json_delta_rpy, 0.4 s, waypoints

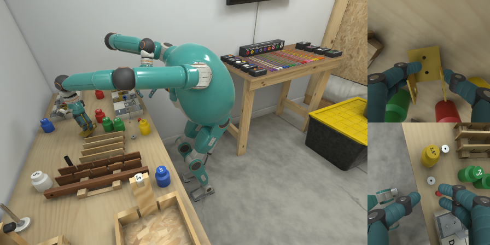R 310 101 1015, 27 33 -90, 96 -19 22, 26, tips 0 -21 144, 12 22 145, -12 22 146. L 641 72 912, 0 -1 -100, 52 -85 1, 37, tips 0 28 145, 12 -18 144, -12 -35 147. Base. Camera 434 991 1443, -27 -77 -57, -92 38 -7

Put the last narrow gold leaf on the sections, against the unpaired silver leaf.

{"right": {"position": {"x": 5.1, "y": 2.9, "z": -13.0}, "rotation": {"roll": 0.0, "pitch": 0.0, "yaw": -0.5}, "grip": 0.26, "thumb": {"thumb_x": 0.0, "thumb_y": -5.0, "thumb_z": 1.7}, "index": {"index_x": 0.0, "index_y": 3.3, "index_z": 1.8}, "middle": {"middle_x": 0.0, "middle_y": 2.2, "middle_z": 1.4}}, "left": {"position": {"x": -36.9, "y": -16.9, "z": 80.7}, "rotation": {"roll": 0.0, "pitch": -0.2, "yaw": -14.3}, "grip": 0.17, "thumb": {"thumb_x": 0.0, "thumb_y": -13.9, "thumb_z": -4.2}, "index": {"index_x": 0.0, "index_y": 1.1, "index_z": -0.5}, "middle": {"middle_x": 0.0, "middle_y": 20.5, "middle_z": -4.2}}, "base": {"forward": 0.0, "left": 0.1, "turn_left": 0.0}}
